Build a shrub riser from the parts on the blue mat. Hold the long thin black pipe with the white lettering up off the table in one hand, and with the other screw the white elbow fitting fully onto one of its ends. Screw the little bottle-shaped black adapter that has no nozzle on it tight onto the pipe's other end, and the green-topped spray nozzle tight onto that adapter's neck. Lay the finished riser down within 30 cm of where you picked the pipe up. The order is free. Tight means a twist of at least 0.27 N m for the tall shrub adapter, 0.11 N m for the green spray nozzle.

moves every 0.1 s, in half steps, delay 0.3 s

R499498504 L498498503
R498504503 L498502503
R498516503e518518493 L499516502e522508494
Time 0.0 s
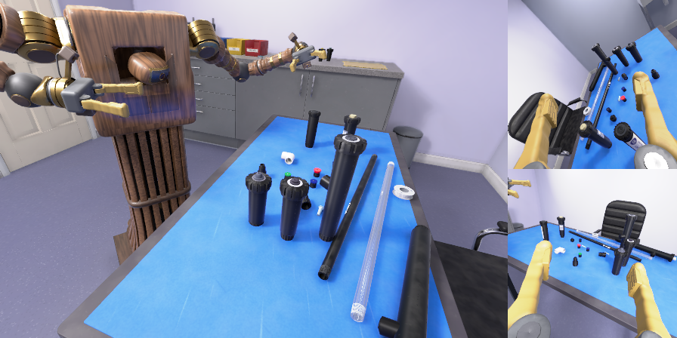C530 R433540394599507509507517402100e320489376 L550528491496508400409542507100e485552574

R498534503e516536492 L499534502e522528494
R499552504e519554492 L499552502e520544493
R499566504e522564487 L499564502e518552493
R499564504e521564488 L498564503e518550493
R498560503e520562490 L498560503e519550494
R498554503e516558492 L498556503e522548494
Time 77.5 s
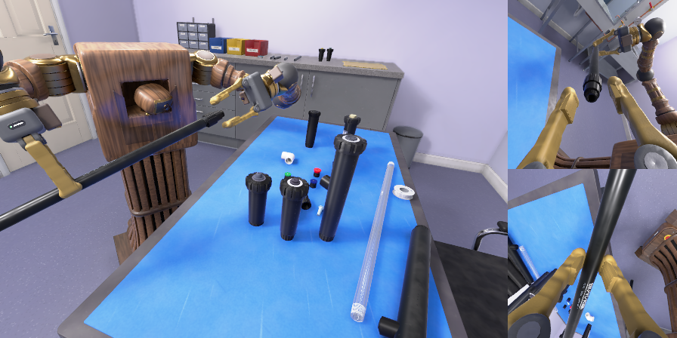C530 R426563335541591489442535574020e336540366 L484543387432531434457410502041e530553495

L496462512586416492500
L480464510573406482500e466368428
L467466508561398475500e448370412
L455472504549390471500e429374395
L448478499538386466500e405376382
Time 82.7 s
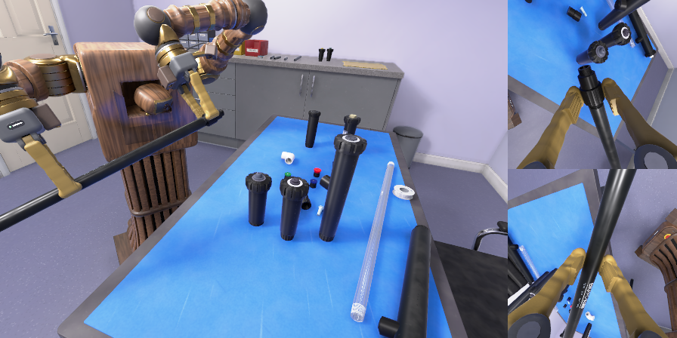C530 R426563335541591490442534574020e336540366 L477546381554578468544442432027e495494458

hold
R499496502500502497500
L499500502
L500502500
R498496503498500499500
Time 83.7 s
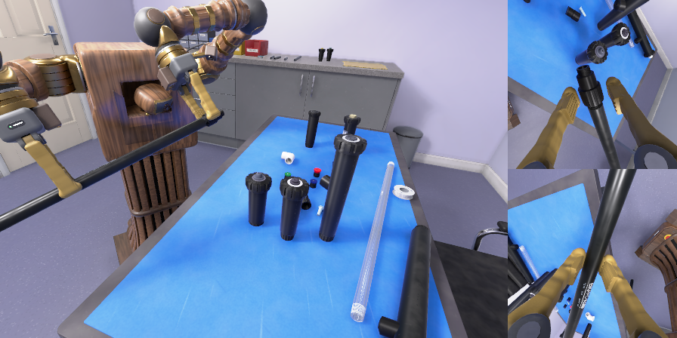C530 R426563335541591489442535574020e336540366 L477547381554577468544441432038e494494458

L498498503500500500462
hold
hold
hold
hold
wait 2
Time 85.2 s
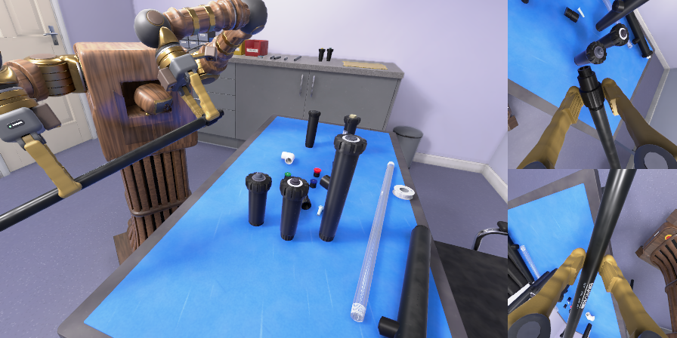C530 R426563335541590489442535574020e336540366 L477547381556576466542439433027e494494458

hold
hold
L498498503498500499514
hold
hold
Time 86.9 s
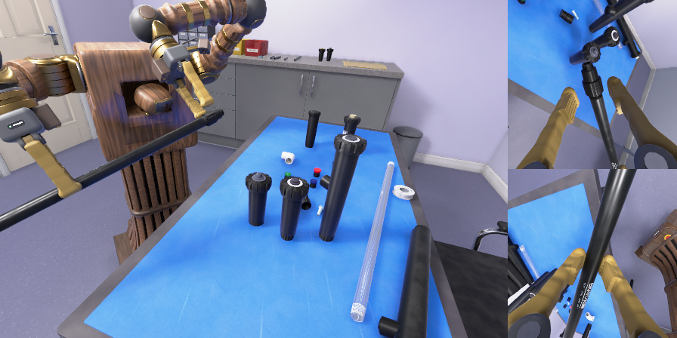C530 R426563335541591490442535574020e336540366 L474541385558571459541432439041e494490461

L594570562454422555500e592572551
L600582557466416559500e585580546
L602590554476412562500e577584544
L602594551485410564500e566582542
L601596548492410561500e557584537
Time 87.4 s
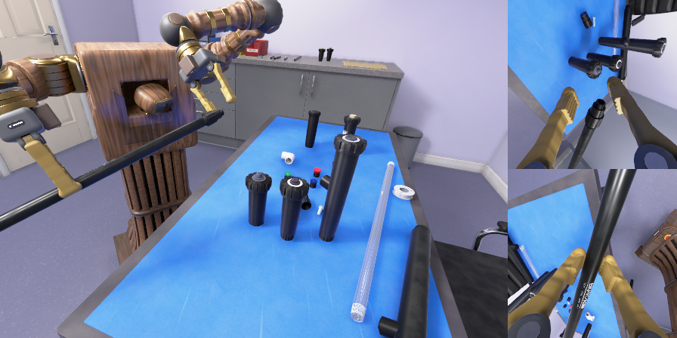C530 R426563335541591490442535574020e336540366 L487547397554572457577437491041e512497475

L602596544497410560500e549584534
L603594542502412561500e541582528
L603592542505414561500e534576525
L600590540507418560500e527574517
L588588536508428553500e520570507
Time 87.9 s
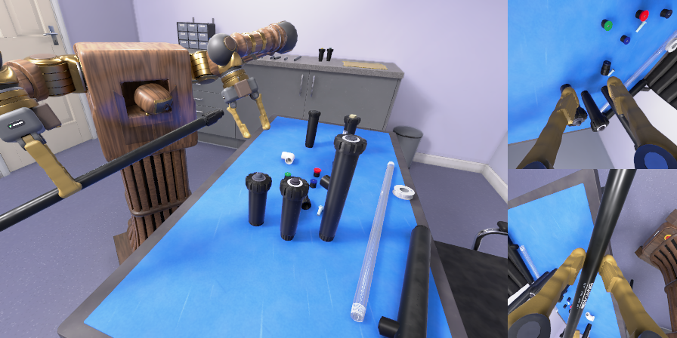C530 R426563335541591489442535574020e336540366 L506565405541589478586472543041e522509484

R498498503 L573582529508442543500
L552570521506460532500
L532552514504476518500
L514534508501488508500
hold
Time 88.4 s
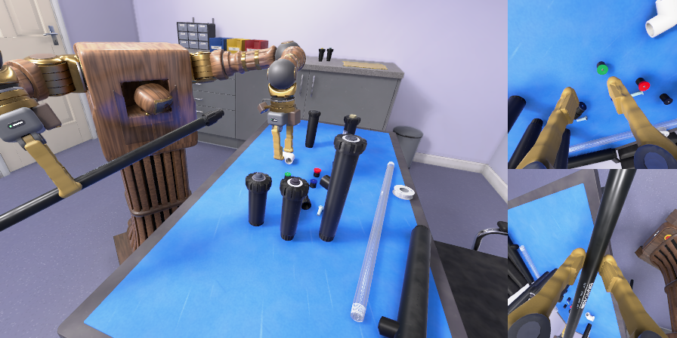C530 R426563335541591489442535574020e336540366 L527585413507600498553498585041e529525492

hold
L498500503500500500500
L498498503
hold
L498498503
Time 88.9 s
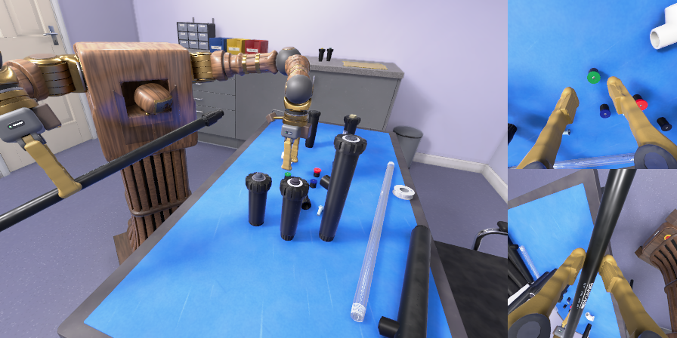C530 R426563335541591489442535574020e336540366 L530591414501600499547500589041e530527492

L498506503
L498516506
L496534509502500501500
L496548509
L496556509e497536470
L498552506
L498540506
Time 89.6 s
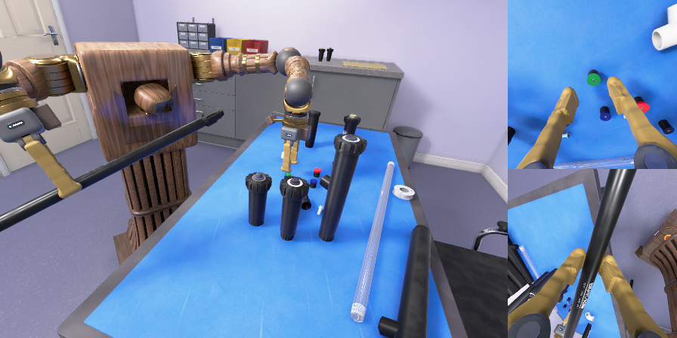C530 R426563335541591489442535574020e336540366 L530593414500600499547500588041e530527492

L499524504
L498512503
hold
hold
hold
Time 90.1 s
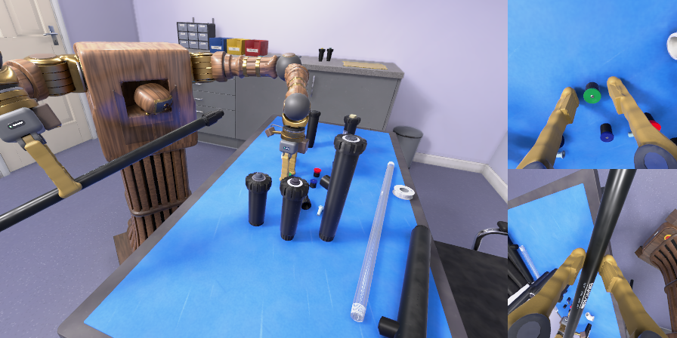C530 R426563335541591489442535574020e336540366 L530603415500600500547500588041e530532492

L498498503500500500460
hold
hold
hold
hold
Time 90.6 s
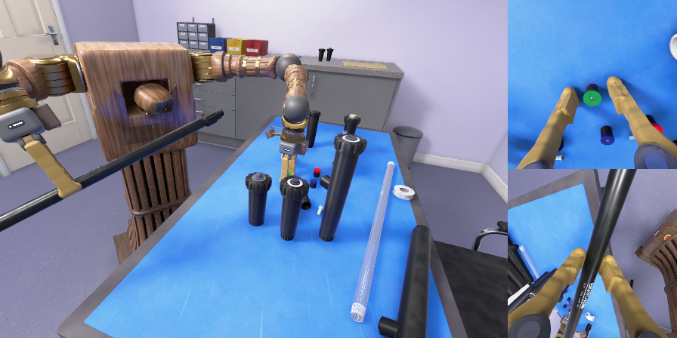C530 R426563335541591489442535574020e336540366 L530603415500600500547500588029e530532492

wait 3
L498490503
L498480503
L494464501504494501500
L487448498512488501500
L471436489524472505500
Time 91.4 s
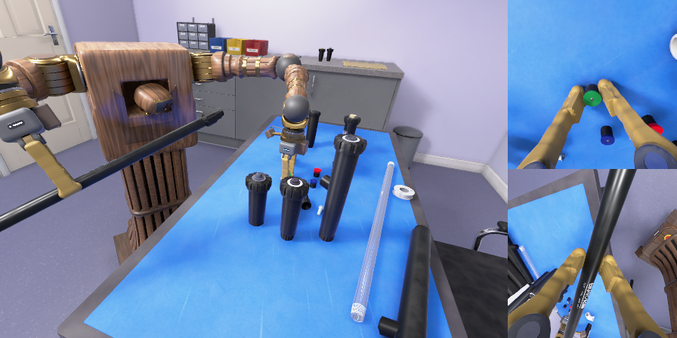C530 R426563335541591489442535574020e336540366 L530603415500600500547500588018e530532492

L454428481535456506500e461484391
L438428476545434506500
L423428476551418508500
L416428482548404506500
L413426493540396503500e449476417
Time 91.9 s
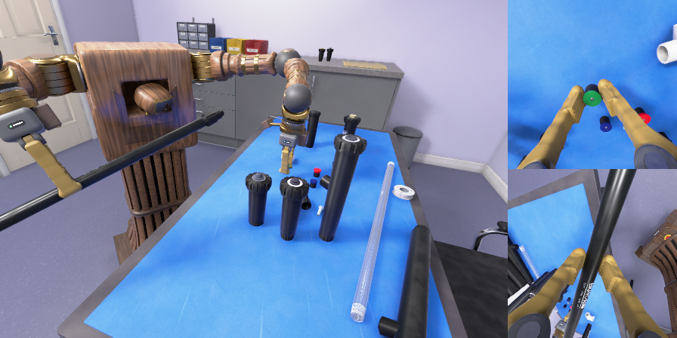C530 R426563335541591489442535574020e336540366 L526594413497599510535492593018e528527485

L418426504529390501500e471470461
L423428513519388502500e492468501
L431430516506386505500e513472540
L439432522497384510500e528478573
L446432522487386518500e537488597
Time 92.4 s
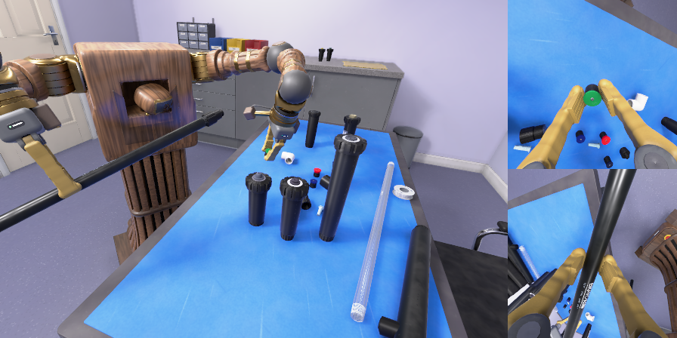C530 R426563335541591489442535574020e336540366 L511579409479592532475463589018e520520470

L453432520481388526500
L460434513475398537500e529496616
L466434505472406544500e512476611
L472434497471414556500e500468600
L478428486468420566500e497478585
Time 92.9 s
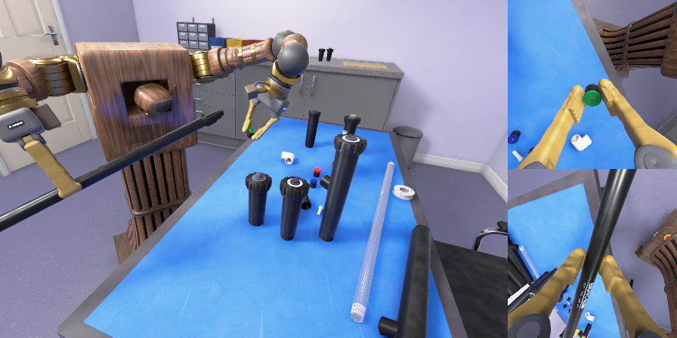C530 R426563335541591490442535574020e336540366 L498565413454589499419458541018e527513495

L483426470470430577500e500498560
L486424455470440585500e505516526
L489434442474456583500e508522486
L488446436478468571500e511528458
L486464442485480551500e511528441
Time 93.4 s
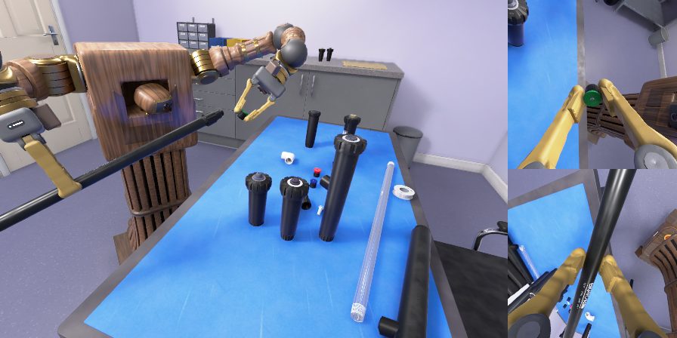C530 R426563335541591490442535574020e336540366 L492553411437564456426433509018e527509513

L483478452491488533500e508522439
L484490471
hold
hold
hold
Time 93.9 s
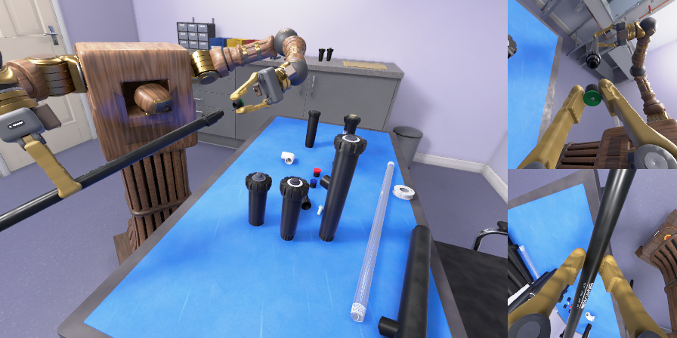C530 R426563335541591489442535574020e336540366 L490543399429525435461408507018e528513512

hold
L492498497505498494500
L487498488511496486500e483454452
L478498476518492476500e465418437
L475498469523488469500e448394426
L477498471523488469500e440398426
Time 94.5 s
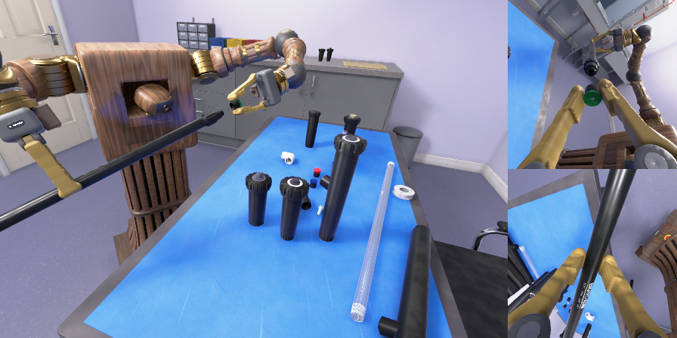C530 R426563335541591489442535574020e336540366 L489543396429523434464407507018e528514510

L483498475519488474500e443416433
L488498483512492484500e459448442
L488498489e474474448
L489500494502498497500e486492455
L492502497e491498458
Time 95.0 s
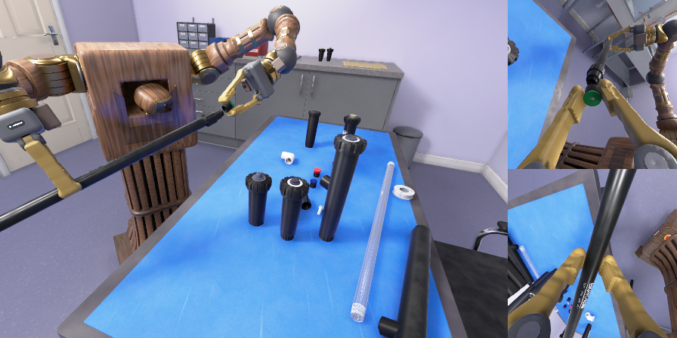C530 R426563335541591489442535574020e336540366 L485543390439544434448415492018e519495502

L496504499e494502461
L497506500e499508462
L499508502496502505500e506520465
L502508501493504510500e518534466
L500506500486508519500e531554468
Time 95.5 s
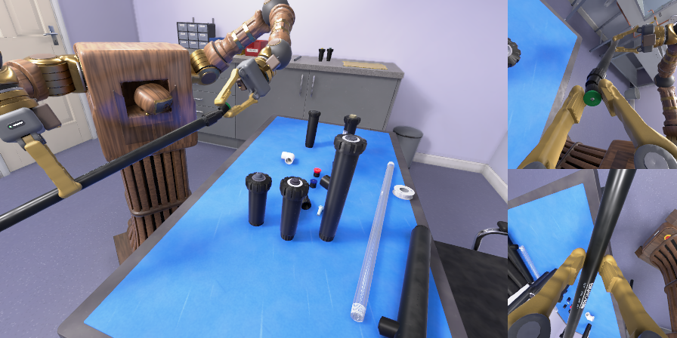C530 R426563335541591489442535574020e336540366 L483543388442548434445417489018e515490499

L497504500479510525500
L497502500477510528500
R498496503501500498500 L497498500477510528500
R498496503 L493494500482508521500
L490494497
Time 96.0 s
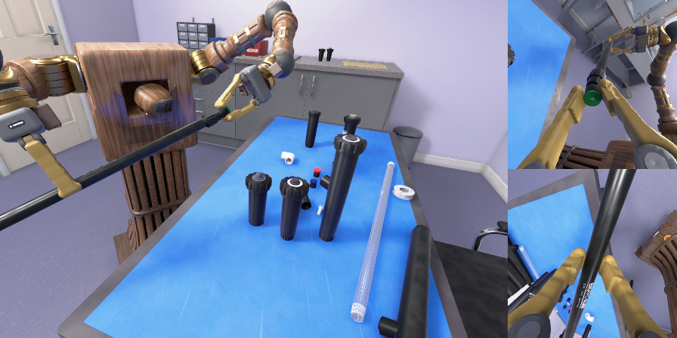C530 R426563335541591489442535574020e336540366 L483545388436539434452413496019e519495498

L488494499494502508500
hold
hold
hold
L493496500487504488500
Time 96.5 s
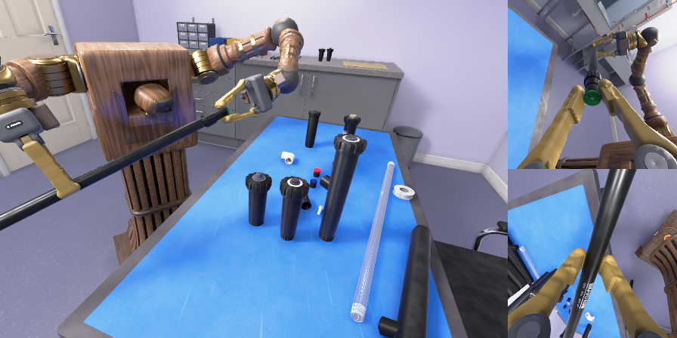C530 R426563334541591489442535574020e336540367 L482544387429522434464407508018e524506498

L493496500473510475500
L493498500452516457500
L493498500435520440500
L493500502419526425500
L493498502409528415500
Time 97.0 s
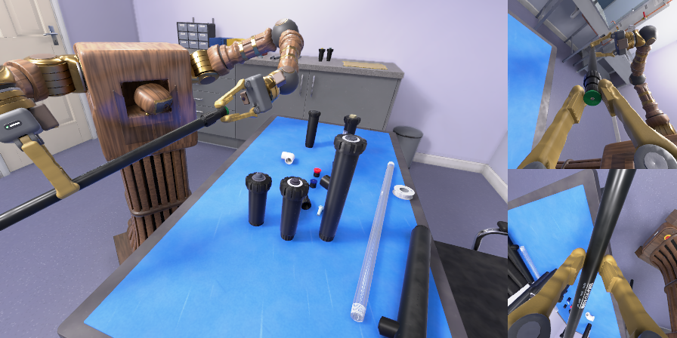C530 R426563334541591490442535574020e336540367 L482544387428522434458411516018e525507498

L492498501401530409500e515554479
L492498501399532408500
L493500500399532405500
L494500501399532405500
L494500501399532405500
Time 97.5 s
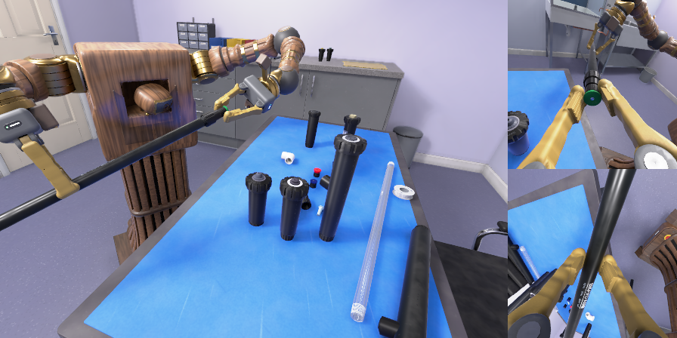C530 R426563334541591490442535574020e336540367 L482544387428522434431467564018e528515500

L493500502399532405500e507552473
L493500502399532405500
L492500501399532405500
R502496507 L493500500399532405500
L493500500399532405500
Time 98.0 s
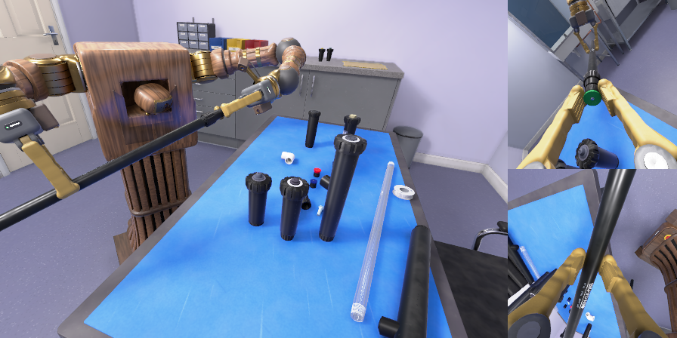C530 R426563334541591490442535574020e336540367 L482544387428522434455557568018e530523501

L493500500397532404500
L493500500397532404500e501550471
L493500500399532405500
L493500500399532405500
L493500500399530405500
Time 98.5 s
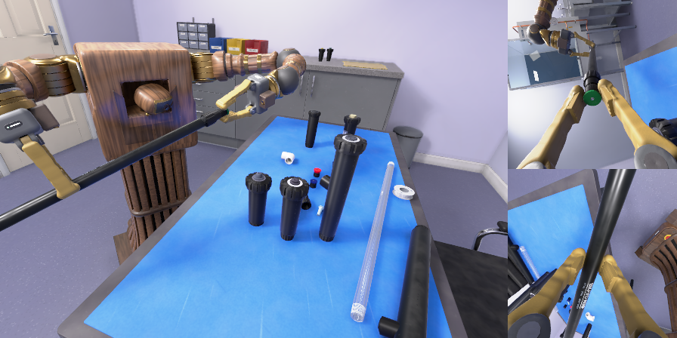C530 R426563334541591490442535574020e336540367 L482544387428522434512597519018e531529501

L493500500399530405500
L493500500399530405500
L493500500399532405500e494552468
Re528506496 L493500500397532404500
L493498500396532405500
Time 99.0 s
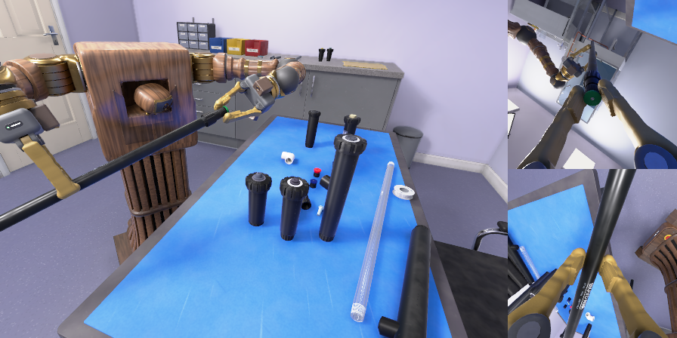C530 R426563334541591489442535574020e336540367 L482544387428522434564559451018e532536501

L493500500398532406500
L493498500398532406500
L493498500398530406500
L493498500396530405500
L493498500396532405500
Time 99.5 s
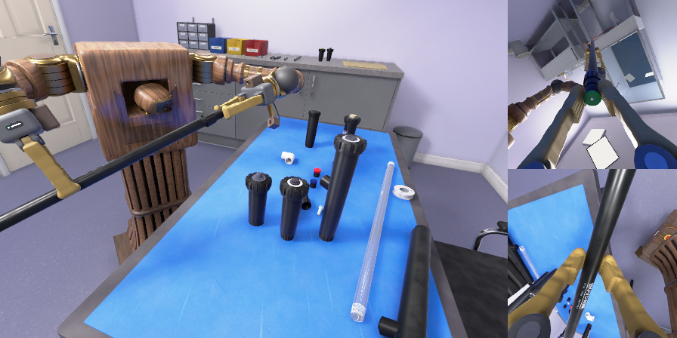C530 R426563334541591490442535574020e336541367 L482544387428522434555459427018e531546499

L491498498399530408500
L491498498410528416500e486542462
L493498500424524431500
L493498500442518447500
L493498500459512462500
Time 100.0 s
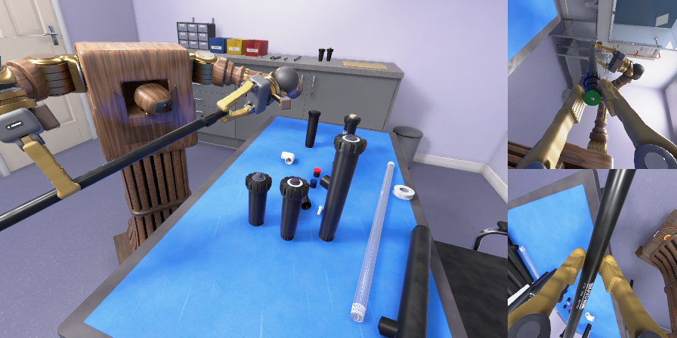C530 R426563334541591489442535574020e336541367 L482544387428522434502406467018e531551498

L493498500475508477500
hold
L493498500495502496500
hold
hold
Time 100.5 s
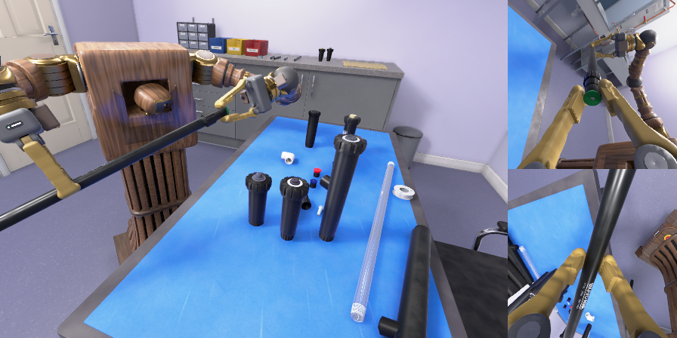C530 R426563334541591489442535574020e336541367 L482544387428522434464407508018e529556497

L493498500500500500517
hold
hold
hold
L491498498507498508500
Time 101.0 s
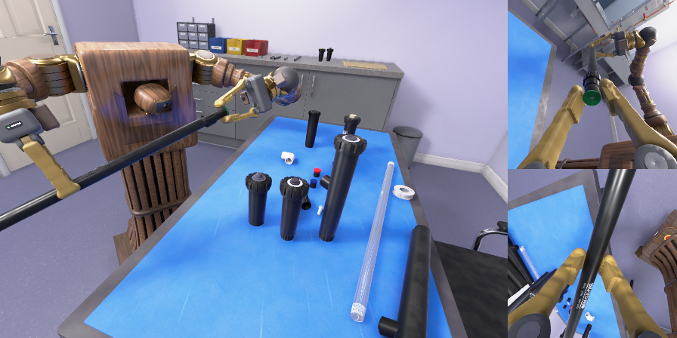C530 R426563334541591489442535574020e336541367 L482544387428522434463407509028e529556497

L491498498523494522500
L493498500547486545500
L493498500570480567500
L496496502588472583500e500484483
L498496503598470590500
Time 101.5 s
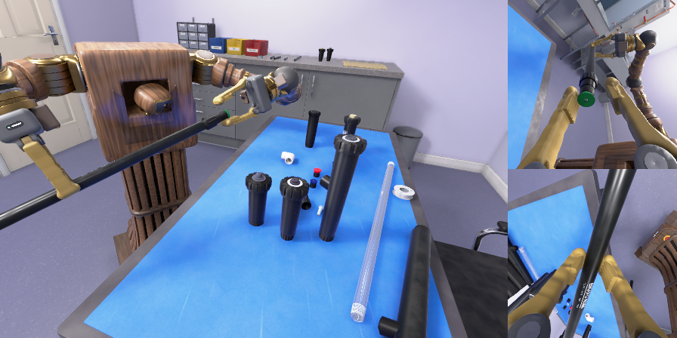C530 R426563335541591489442535574020e336541366 L482545387428522434472404498035e530554497

L498498503601470592500
L498496503601470595500
L499496502603468596500
L499496502603468596500
L498498503604468595500
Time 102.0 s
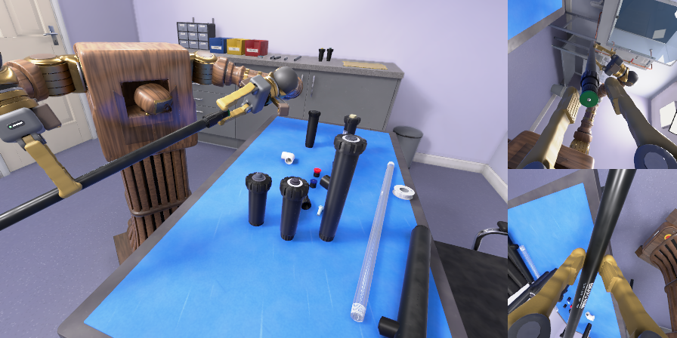C530 R426563335541591490442535574020e336541366 L481544386428522434527422444035e531550498

L498498503602470594500e499476482
L499498504602470594500
L499498504601470595500
L499498502603468596500
L498498503603468596500
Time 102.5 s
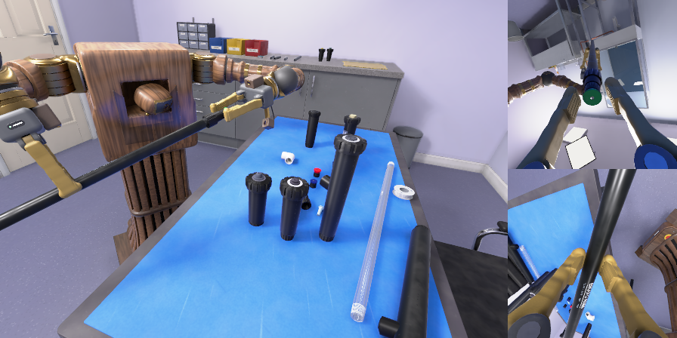C530 R426563335541591490442535574020e336541366 L481544386428522434569507428035e532542500

L498498503604468595500
L498498503604470595500
L499498502602470594500e495474476
L499498502601470595500
L498498503601470595500
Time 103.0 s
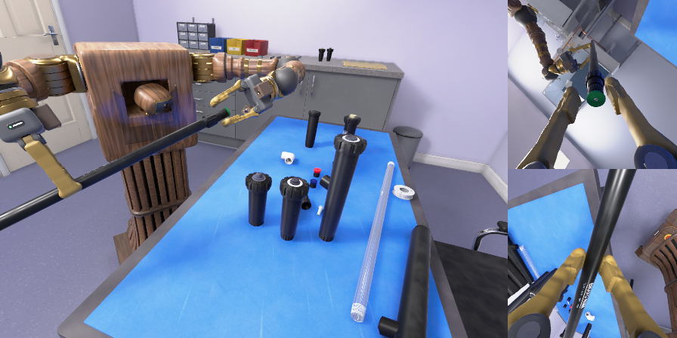C530 R426563335541591490442535574020e336541366 L481544387428521434541590485035e532533501

L498498503603470596500
L498498503604470595500
L499498504604468595500
L499498504602468594500
L498498503602468594500
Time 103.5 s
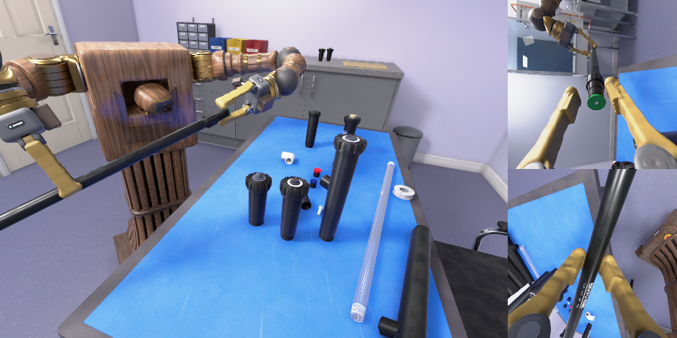C530 R426563335541591490442535574020e336541366 L481544386428521434475581554035e531525500

L499498502601470595500e488470469
L499498502603470596500
L500498503603468596500
L498498503604470595500
L498498503602470594500
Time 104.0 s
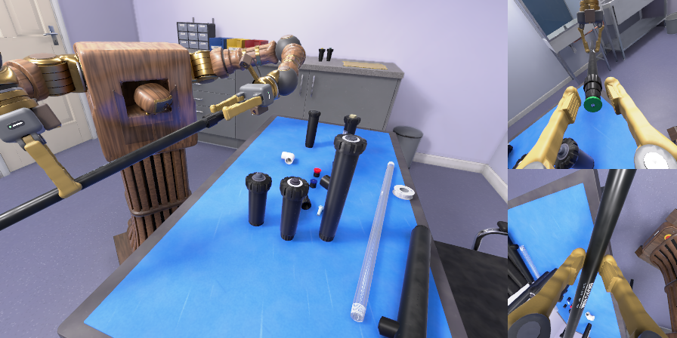C530 R426563335541591490442535574020e336541366 L481544386428521434432497573035e529517499

L498498503602470594500e480466463
L500498503593470586500
L499498504578476573500
L499498504556482552500
L498498503533490529500
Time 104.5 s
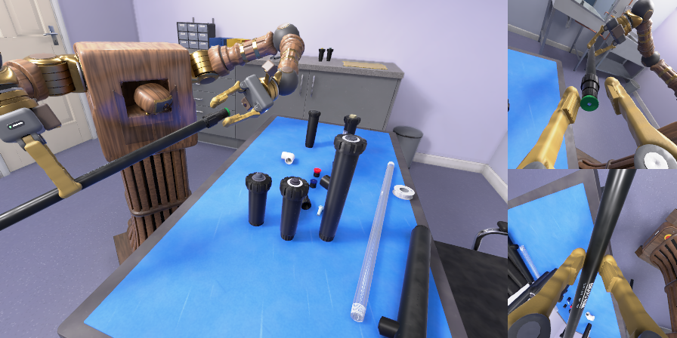C530 R426563335541591490442535574020e336541366 L481544386428521434451417526035e525508498

hold
hold
hold
hold
L505500506498500499465
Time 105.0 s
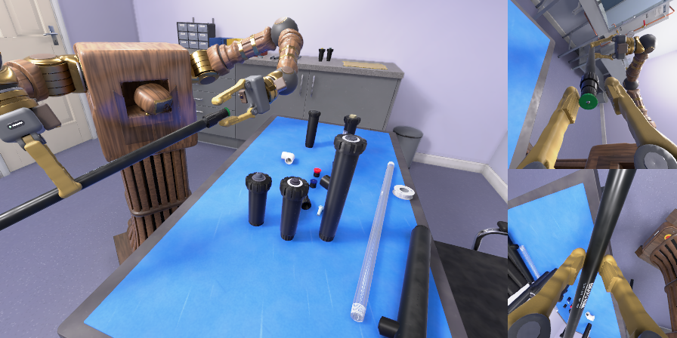C530 R426563335541591490442535574020e336541366 L481544386428522434471404500035e524505497

L508502509499500502500
L510502510499500502500
L504502508496502499500
L504500505487504488500
L502498504472508474500
L502498504452514454500
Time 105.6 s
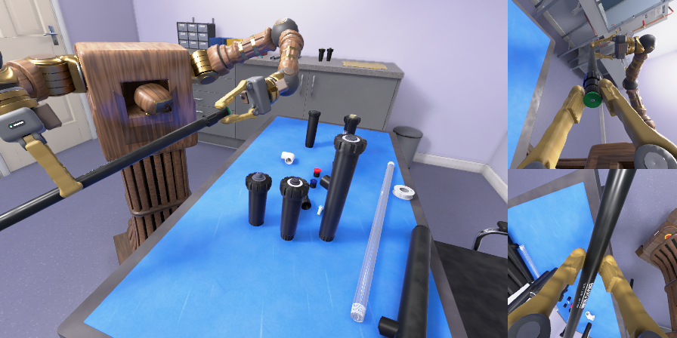C530 R427563335541590490442535574020e336541366 L482545387428521434472404501018e524506497

L501498506434518438500
L501498506416524422500
L501498506406526412500e517552488
L502498504398528406500
L502498504394530404500
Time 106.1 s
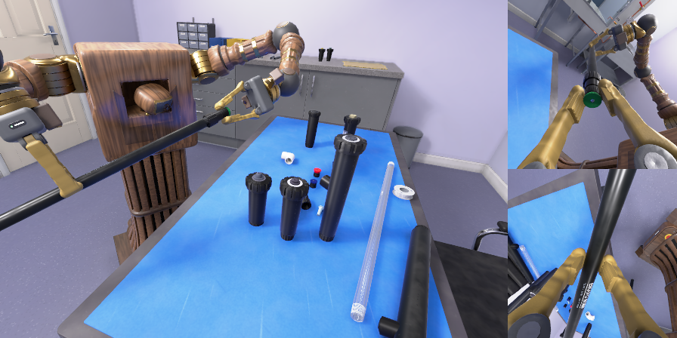C530 R427563335541590490442535574020e336541366 L482545387428521434446423534018e526509498

L502498504393530403500
L502498504394530401500
L501498506394530401500
L501498506394530401500
L501498506393530403500e509556482
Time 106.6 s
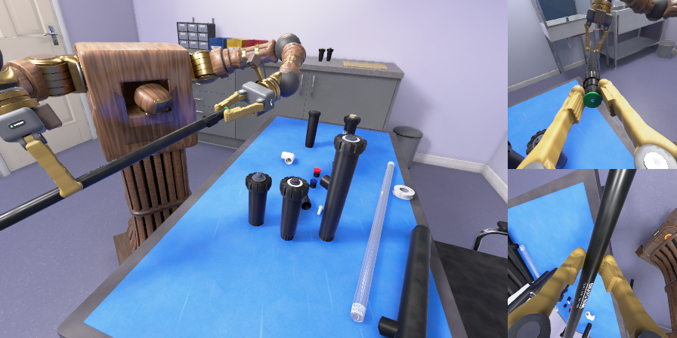C530 R427563335541590490442535574020e336541366 L482545387428521434434508575018e529518500

L502498504393530403500
L502498504393530403500
L504496505394530401500
L502496504394530401500
L502496504394530401500e502554477
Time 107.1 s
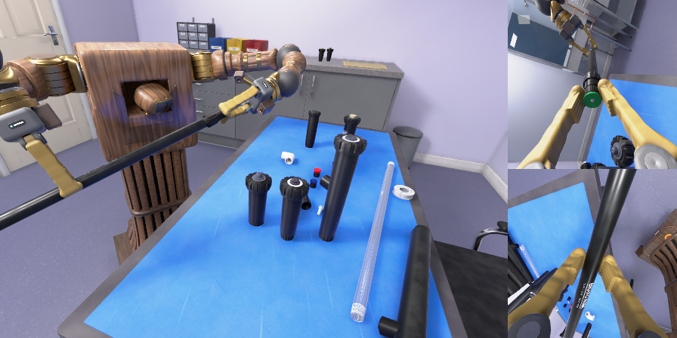C530 R427563335541590490442535574020e336541366 L482545387428521434482587546018e531527501

L502498504393530403500
L502498504393530403500
L501498506393530403500
L501496506393530403500
L501496506393530403500
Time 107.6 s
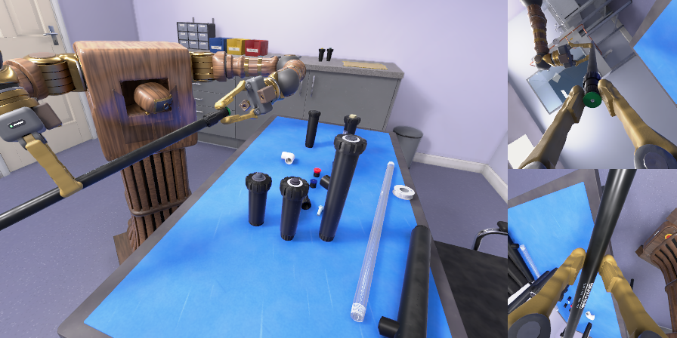C530 R427562335541590490442535574020e336540366 L482545387428521434548584475018e532535501

L502496504393530403500
L502498504394530401500e494548471
L502496504394530401500
L502498504394530401500
L502496504393530403500
